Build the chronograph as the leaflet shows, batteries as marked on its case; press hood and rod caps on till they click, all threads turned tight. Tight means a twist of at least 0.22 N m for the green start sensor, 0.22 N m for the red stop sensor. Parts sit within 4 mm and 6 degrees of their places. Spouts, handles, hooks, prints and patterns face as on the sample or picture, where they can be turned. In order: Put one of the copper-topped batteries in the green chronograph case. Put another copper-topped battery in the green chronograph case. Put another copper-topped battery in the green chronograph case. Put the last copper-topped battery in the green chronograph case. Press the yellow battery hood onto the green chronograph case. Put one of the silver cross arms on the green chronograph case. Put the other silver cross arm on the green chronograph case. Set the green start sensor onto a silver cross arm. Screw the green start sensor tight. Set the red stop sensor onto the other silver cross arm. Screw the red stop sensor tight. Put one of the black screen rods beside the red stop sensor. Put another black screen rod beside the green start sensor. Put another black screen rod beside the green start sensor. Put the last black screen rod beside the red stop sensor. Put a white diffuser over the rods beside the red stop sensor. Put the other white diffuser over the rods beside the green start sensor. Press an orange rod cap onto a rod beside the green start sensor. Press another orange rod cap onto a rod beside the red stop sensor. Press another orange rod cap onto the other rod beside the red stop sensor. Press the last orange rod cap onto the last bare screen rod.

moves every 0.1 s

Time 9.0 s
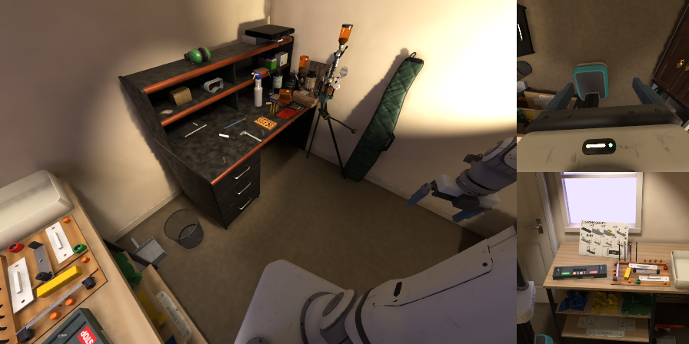C549 R635620313500600500590500456110e570517263 E525549

B500469517
B502469524
R500500502 B505469534
B508470547
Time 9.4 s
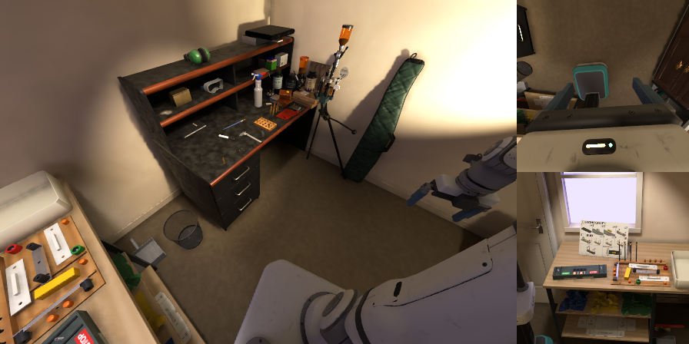C549 R634620314500600500590500456110e570517263 E525549

B511470561
R499500501 B514471573
B516473584
B519474592
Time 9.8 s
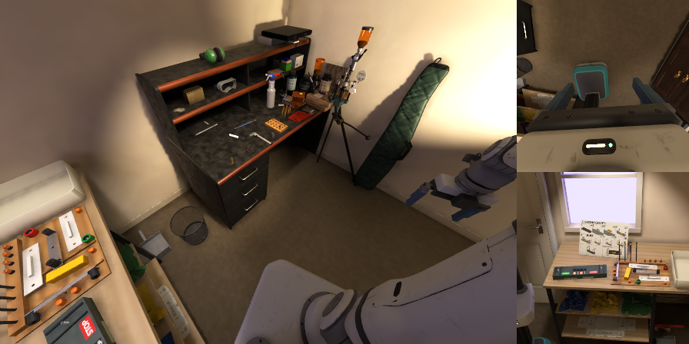C549 R634620314500600500590500456110e570517262 E525549

B522476600
R499500501 B524478608
R499501502500499500500 B526479615
B529482621
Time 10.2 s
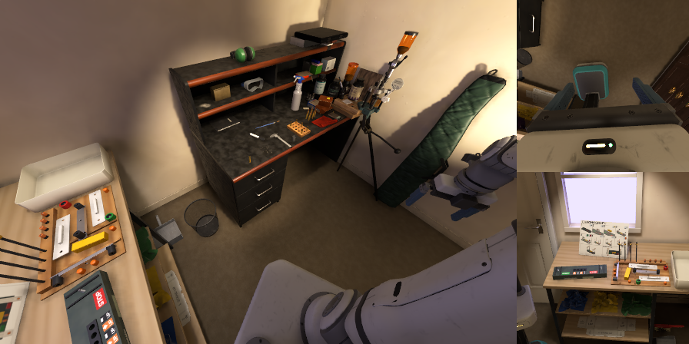C549 R634620314500600500590500457110e570517263 E525549

B531485627
R499500502 B533486633
B534489638
B539494639
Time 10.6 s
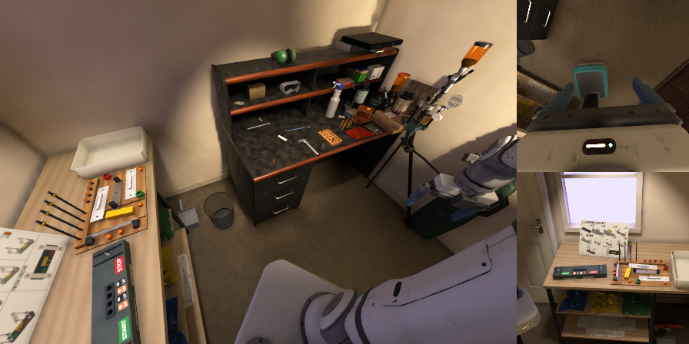C549 R634620314500600501590500457110e570517262 E525549

B540496643
B538495644
B541501641
B543507634
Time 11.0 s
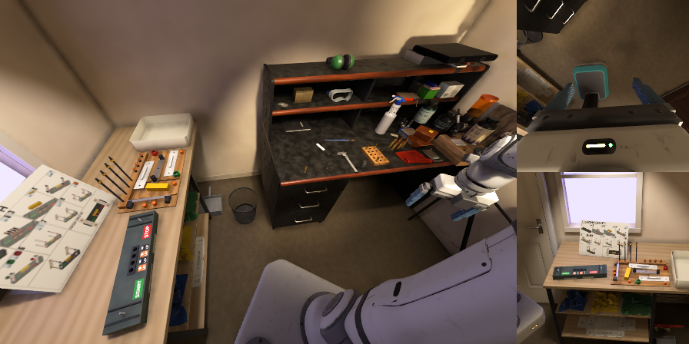C548 R634620315500600501590501457110e569517266 E525549

B541504632
B542506633
B548514613
B545511601
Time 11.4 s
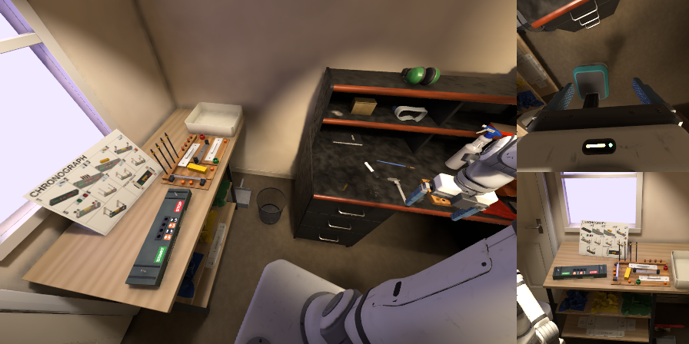C549 R634620313501600499590499457110e571516257 E525549

B541507598
B544514587
B542516574
B537510567
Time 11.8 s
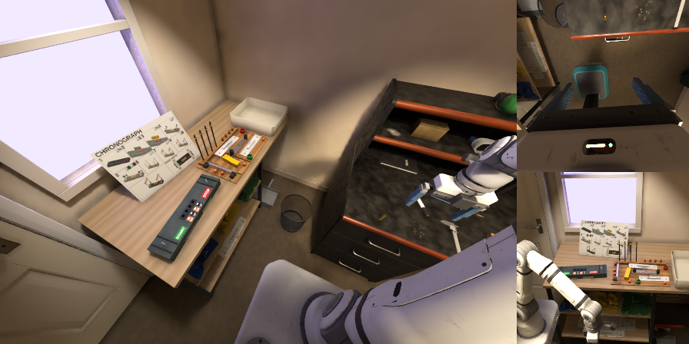C549 R634620313500600499590499457110e571516258 E525549

B535513566
R501499498 B534518558
B530516563
B528516565
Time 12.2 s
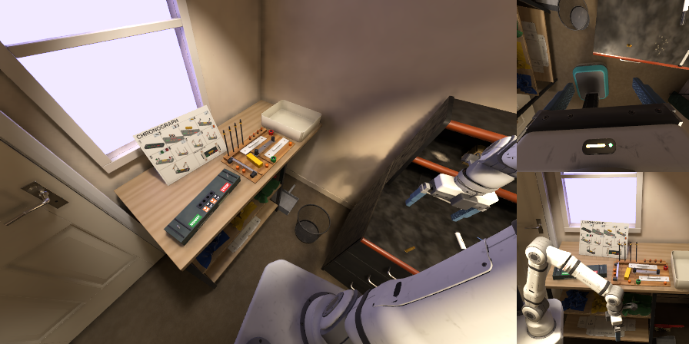C549 R634620314500600500590500457110e570517262 E525549

R502499495 B529522550
B527522550
R499500500500501500500 B525521549
B526524541
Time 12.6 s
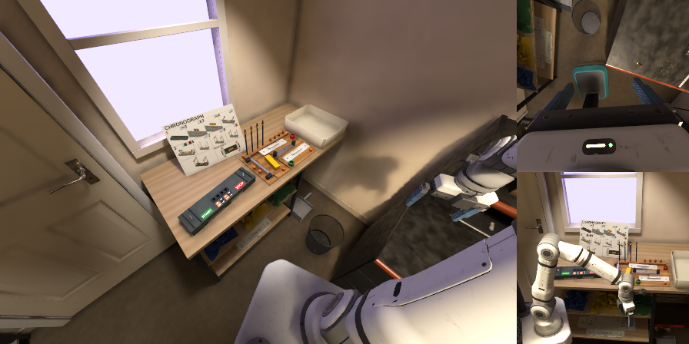C549 R634620314500600501590500456110e569517263 E525549

B525525534
B521524531
R502499496 B518524524
B516526514
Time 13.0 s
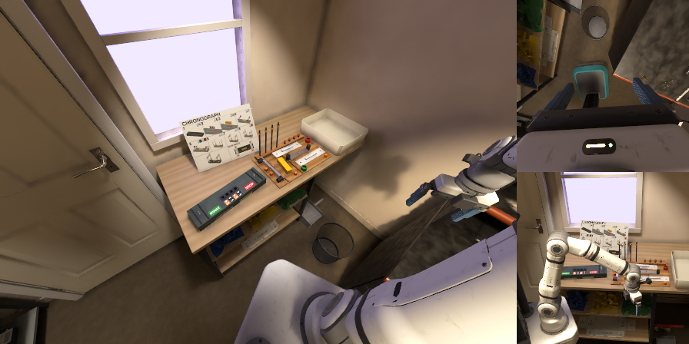C549 R634620314500600500590500456110e570517264 E525549

B512526508
B509526502
hold
B509527499
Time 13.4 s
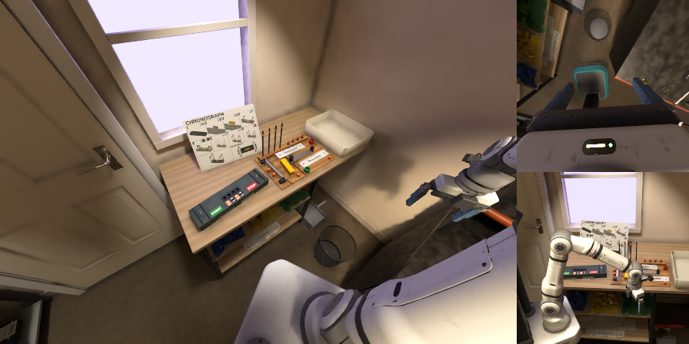C549 R634620314500600500590500456110e570517263 E525549

B518527506
B529526509
B537525511
B541524515
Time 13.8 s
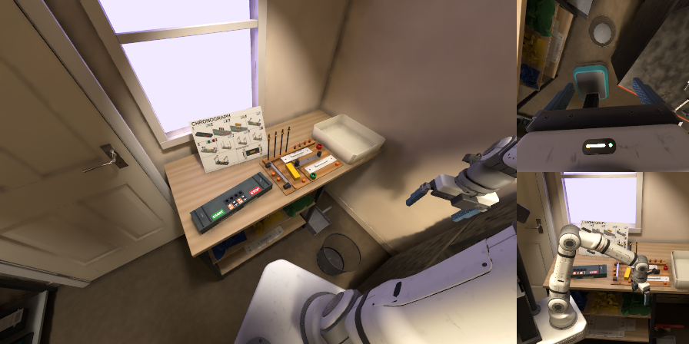C549 R634620314500600500590500456110e569517261 E525549

B539524515
B532524511
B521524503
hold
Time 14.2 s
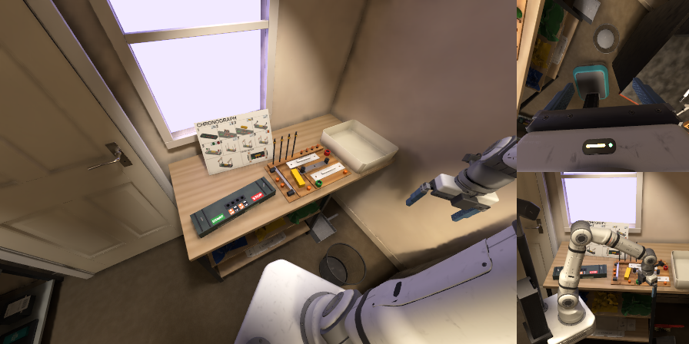C549 R634620314500600500590500456110e569517262 E525549

hold
R500499497
hold
hold
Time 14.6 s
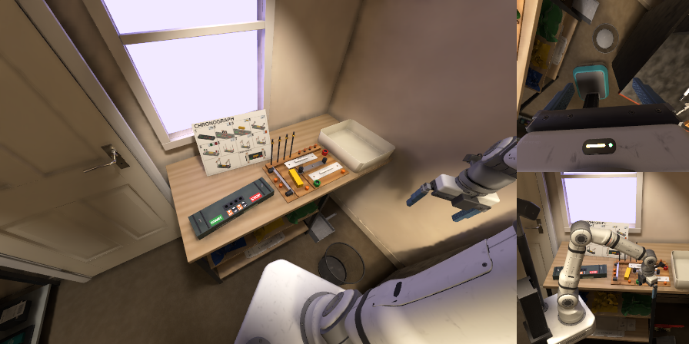C549 R634620313500600500590500456110e570516263 E525549

hold
hold
hold
R500500501
hold
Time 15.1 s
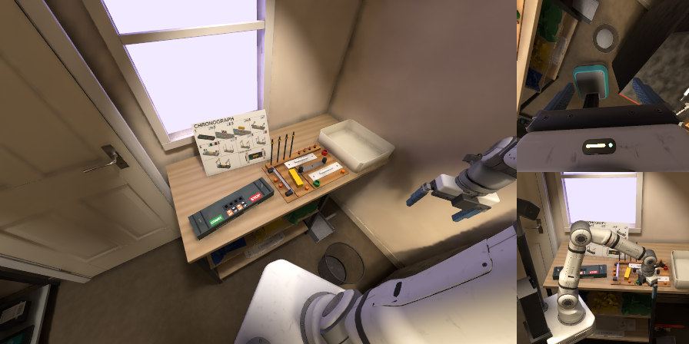C549 R634620313500600500590500456110e570516263 E525549

R500500499 B501500502
B503500508
B507500520
R500500502 B511500535
